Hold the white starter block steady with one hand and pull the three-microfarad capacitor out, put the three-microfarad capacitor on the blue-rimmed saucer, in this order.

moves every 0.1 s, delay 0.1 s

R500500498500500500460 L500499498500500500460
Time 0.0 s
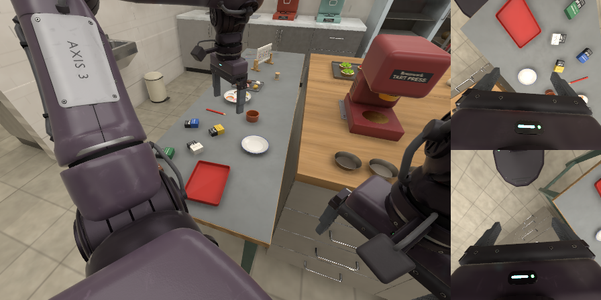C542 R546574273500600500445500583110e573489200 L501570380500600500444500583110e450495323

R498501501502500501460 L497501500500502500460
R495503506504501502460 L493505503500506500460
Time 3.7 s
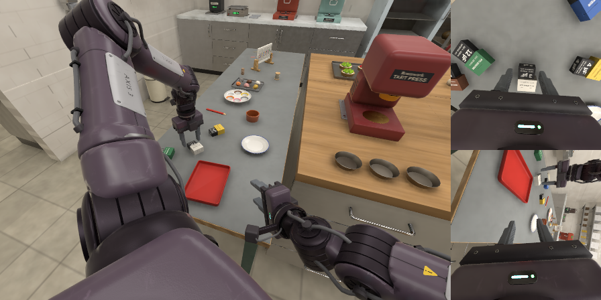C542 R520608329468548582482412545045e594538228 L463633405500600500580500561056e448518341

L500508498
L500503498
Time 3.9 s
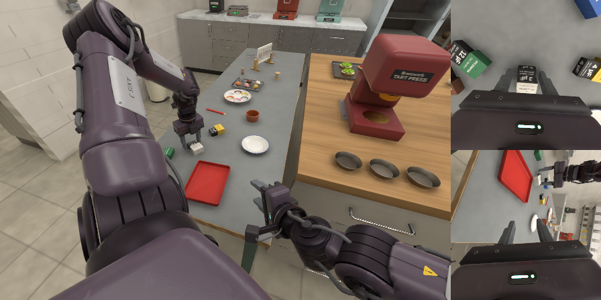C542 R520608329468548582482412545045e594538228 L463634405500600500580500560056e448519341

hold
hold
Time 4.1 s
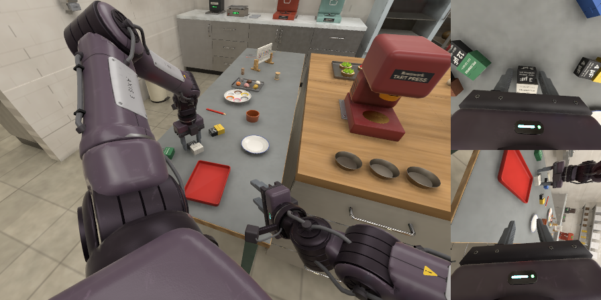C542 R520608329468548582482412545045e594538228 L463635405500600500580500560056e448519342

L499499498500500500465
hold
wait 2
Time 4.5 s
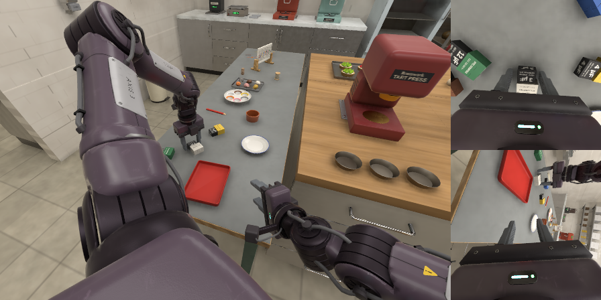C542 R520608329468548582482412545045e594538228 L463635405500600500580500560043e448519342

hold
hold
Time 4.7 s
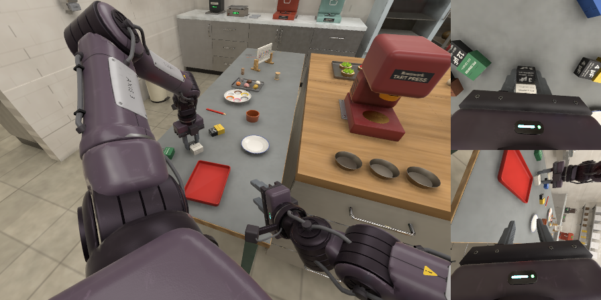C542 R520608329468548582482412545045e594538228 L463635405500600500580500560037e448519342

hold
hold
L500490498
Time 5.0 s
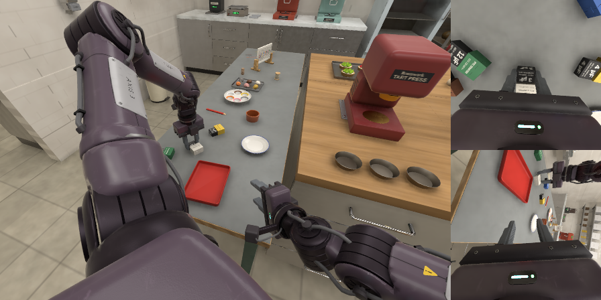C542 R520608329468548582482412545045e594538228 L463635405500600500580500560037e448519342

L502480496
L510470486498501498500
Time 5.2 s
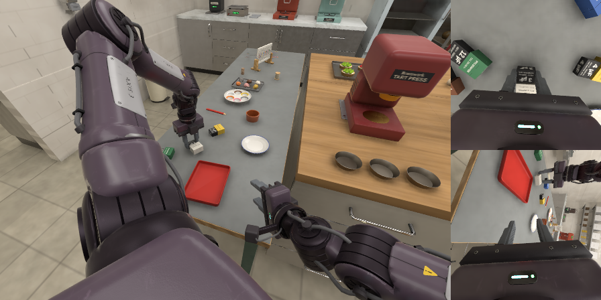C542 R520608329468548582482412545045e594538228 L464629403500600500580500560037e448517340

L519465474496503497500
L528470463494504496500
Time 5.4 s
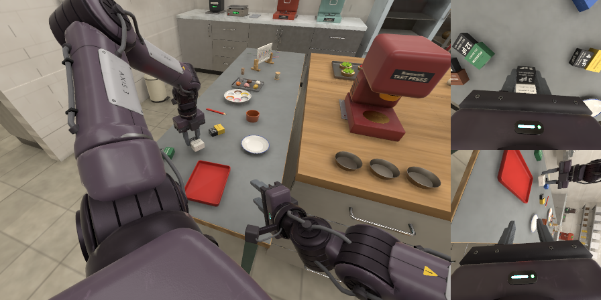C542 R520608329468548582482412545045e594538228 L469622397503600497582500558037e447511336

L534481456492505495500
L536490454490506494500e500492494
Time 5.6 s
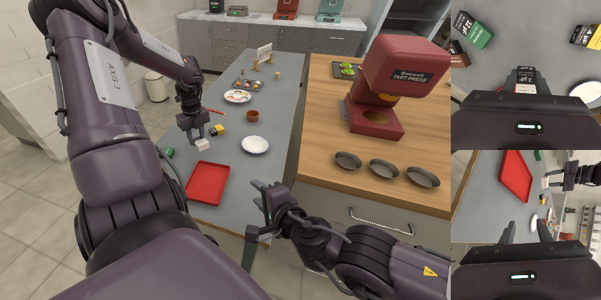C542 R520608329468548582482412545045e594538228 L475619390506600492583500555037e445508333

L537494454489506493500e500496497
L537496453489506493500
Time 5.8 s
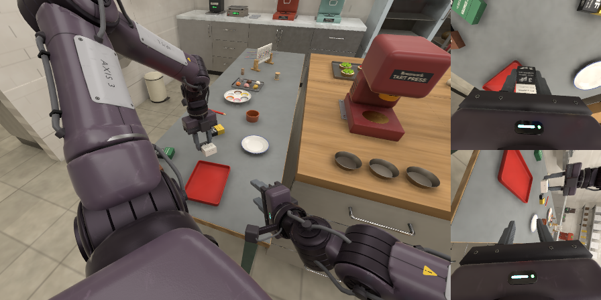C542 R520608329468548582482412545045e594538228 L483618380510598484586500552037e445506332

L537497452489507494500
L537498452488507494500
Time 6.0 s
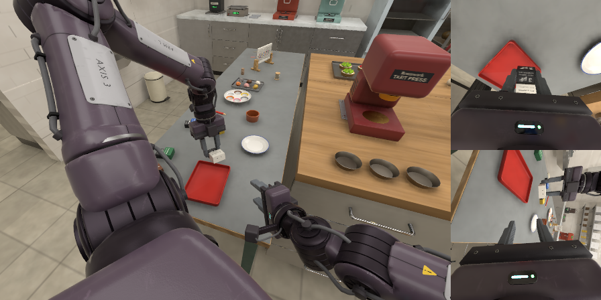C542 R520608329468548582482412545045e594538228 L494618368514595473589500546037e444507332

L536499453489506494500
R500499499 L535500454490505495500
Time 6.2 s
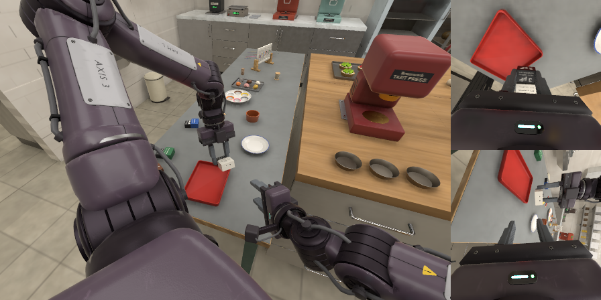C542 R520608329468548582482412545045e594538228 L500618360516593466590500543037e444509333

L533499456491505496500
L527500464494504497500e505508509
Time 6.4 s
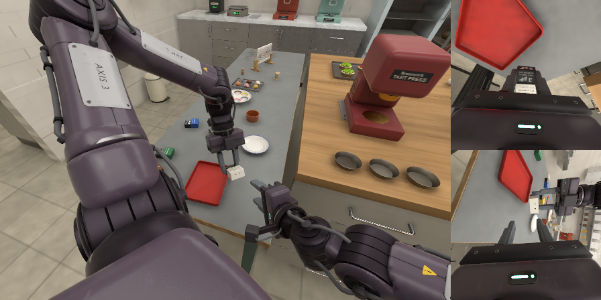C542 R520608329468548582482412545045e594538228 L507618351517590460592500539037e444511335

L520500473496502498500
L512499483
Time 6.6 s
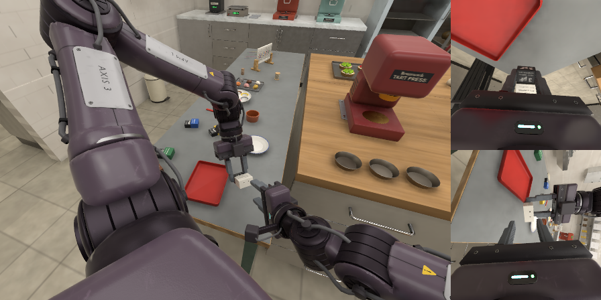C542 R520608329468548582482412545045e594538229 L512618345517588456593500537037e444513336

L506499491499501499500
hold
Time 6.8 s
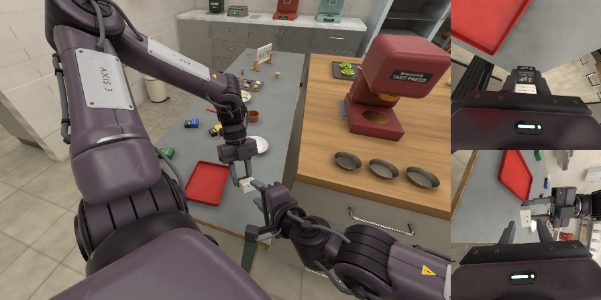C542 R520608329468548582482412545045e594538229 L513618343518588456593500537037e445513337

L500499498
hold
hold
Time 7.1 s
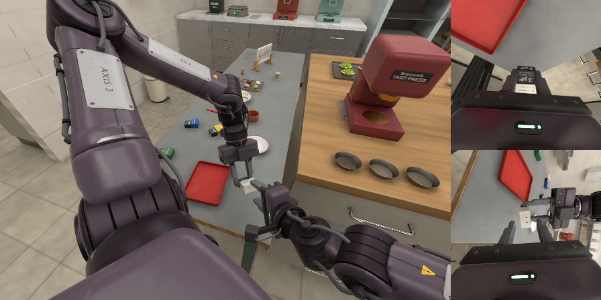C542 R520608329468548582482412545045e594538229 L514618343518588455593500537037e445513337

R498502502e496499505
R496504507e491498511
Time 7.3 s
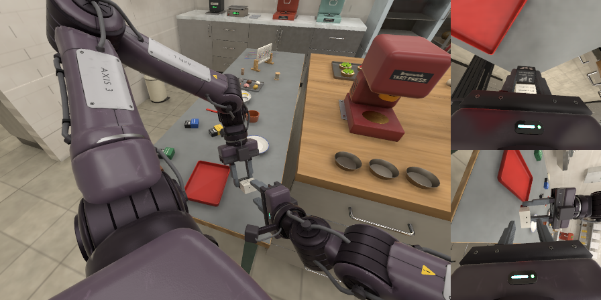C542 R519609330468548582482412545045e593538230 L514618343518588455593500537037e445513337

R494507512e487497515
R494509514e487503516
